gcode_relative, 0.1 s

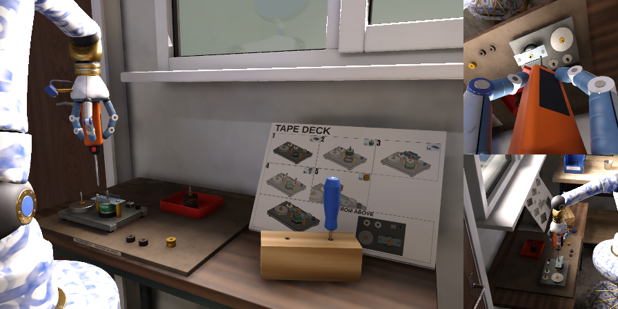R 310 353 246, 1 0 -100, 46 89 0, 40, tips 0 -25 145, 29 13 146, -23 14 145. Base. Camera 45 -561 377, 60 77 -20, 79 -62 -1

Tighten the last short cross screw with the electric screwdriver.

G91 G1 X0.1 Y0.5 Z-1.2 A0.0 B0.0 C0.0 S25.2
